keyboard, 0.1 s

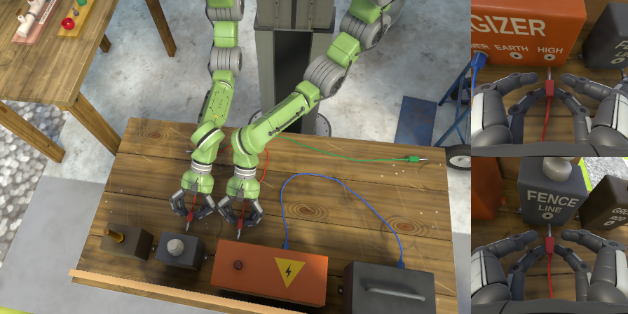R -251 975 278, -31 65 -69, -95 -26 19, 32, tips 18 -24 131, 18 24 131, -18 14 147, -18 -13 147. L -100 976 252, -17 69 -70, -98 -5 18, 31, tips 18 24 131, 18 -24 130, -18 -13 148, -18 14 148. Base. Camera 1041, -10 90 43, 99 12 0

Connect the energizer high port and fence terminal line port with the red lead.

R> s5 L> a1 r1 s5 x1
